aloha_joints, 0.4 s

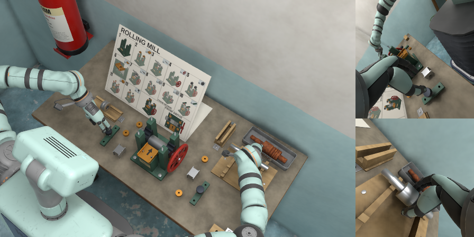R joints 81 68 -81 86 78 -54 64, 641 -302 43, -1 0 -100, 100 0 -1, 55, tips 12 6 104, 18 73 105, 3 73 105. L joints 74 90 -62 128 137 -62 -27, 381 193 133, 0 0 -100, 0 100 0, 36, tips 13 -15 105, 18 -63 105, 3 -64 105. Torso joints 198. Base. Camera 16 -444 1335, 40 31 -86, 60 -80 -1
[1.293, 1.575, -1.081, 2.236, 2.389, -1.089, -0.464, 0.45, 0.013, -0.015, 0.105, 0.018, -0.063, 0.105, 0.003, -0.064, 0.105, 1.420, 1.188, -1.408, 1.500, 1.365, -0.938, 1.120, 0.68, 0.012, 0.006, 0.104, 0.018, 0.073, 0.105, 0.003, 0.073, 0.105, 0.198, 0.000, 0.000, 0.000]

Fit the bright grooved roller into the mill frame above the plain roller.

[1.293, 1.575, -1.081, 2.236, 2.389, -1.089, -0.464, 0.45, 0.013, -0.015, 0.105, 0.018, -0.064, 0.105, 0.003, -0.064, 0.105, 1.419, 1.185, -1.408, 1.492, 1.368, -0.934, 1.112, 0.60, 0.012, 0.010, 0.104, 0.018, 0.069, 0.105, 0.003, 0.070, 0.105, 0.198, 0.000, 0.000, 0.000]
